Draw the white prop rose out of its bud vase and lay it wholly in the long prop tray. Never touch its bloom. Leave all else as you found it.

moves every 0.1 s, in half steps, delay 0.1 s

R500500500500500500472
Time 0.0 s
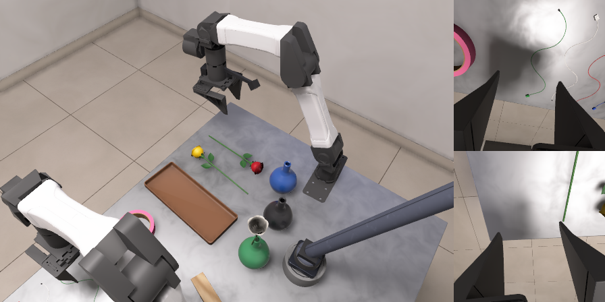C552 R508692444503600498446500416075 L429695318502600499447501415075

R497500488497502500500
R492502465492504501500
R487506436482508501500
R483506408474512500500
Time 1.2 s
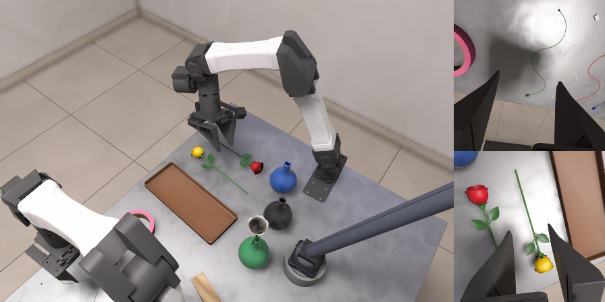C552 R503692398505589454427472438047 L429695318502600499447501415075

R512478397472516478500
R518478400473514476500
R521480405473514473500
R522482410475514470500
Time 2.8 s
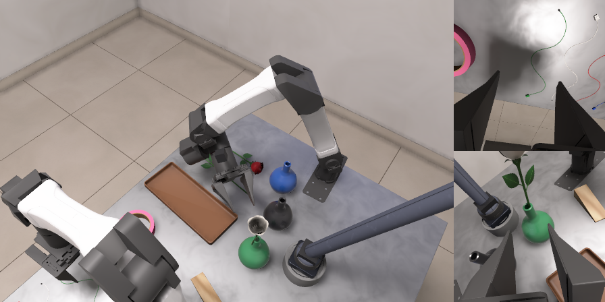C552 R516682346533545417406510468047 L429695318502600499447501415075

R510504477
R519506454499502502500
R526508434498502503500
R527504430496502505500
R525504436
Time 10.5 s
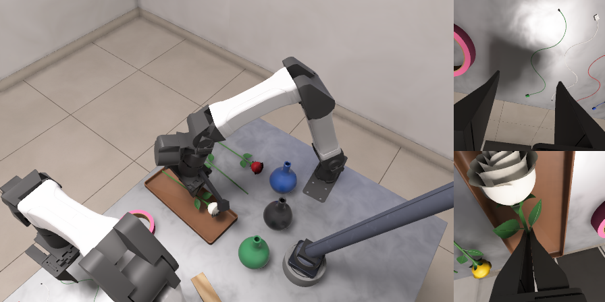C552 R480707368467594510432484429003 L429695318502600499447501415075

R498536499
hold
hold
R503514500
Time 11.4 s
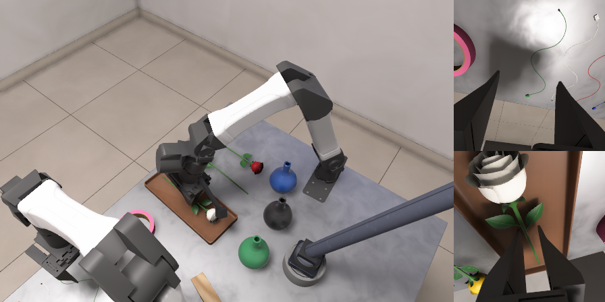C552 R479712368465593510431482430023 L429695318502600499447501415075

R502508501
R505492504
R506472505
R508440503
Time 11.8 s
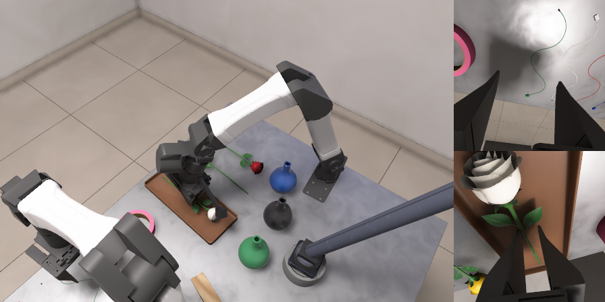C552 R479712368466593510431482430023 L429695318502600499447501415075

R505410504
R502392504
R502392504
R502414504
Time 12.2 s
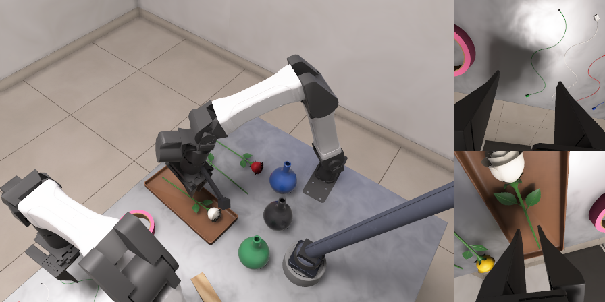C552 R481699369467594510430483430023 L429695318502600499447501415075

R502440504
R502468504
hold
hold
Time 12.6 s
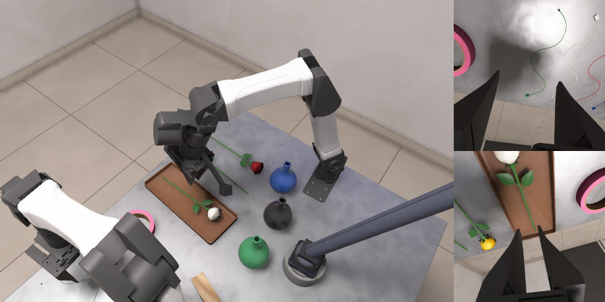C552 R482687369466594510431483430023 L429695318502600499447501415075

hold
hold
hold
hold
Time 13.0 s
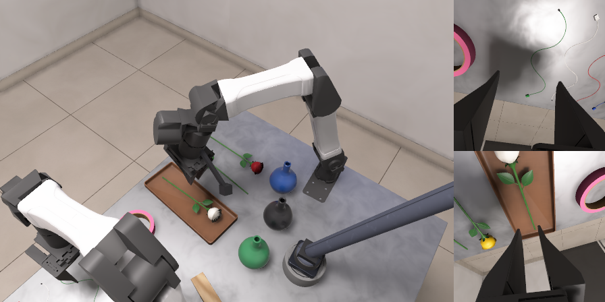C552 R482687369466594510431483430023 L429695318502600499447501415075

hold
hold
hold
hold
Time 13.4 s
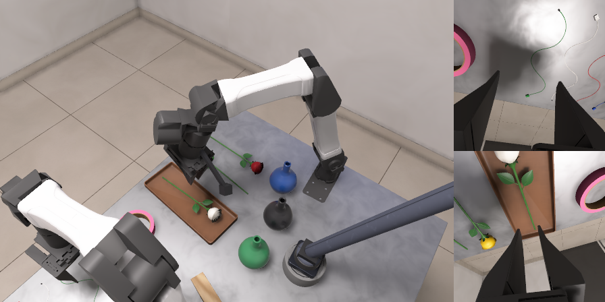C552 R482687369466594510431483430023 L429695318502600499447501415075

done
